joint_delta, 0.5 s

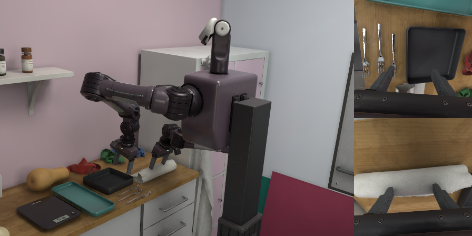R joints 0 13 -43 110 58 -84 -14, 432 -97 945, 34 0 -94, 0 100 0, 80. L joints 99 33 -124 112 -57 -15 76, 444 130 992, 21 0 -98, 98 0 21, 76. Torso joints 882. Base. Camera -764 1255 1708, 60 -75 -27, -77 -64 6

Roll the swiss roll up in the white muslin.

R522458544457466500482500 L500500500499500501499500 B500500500
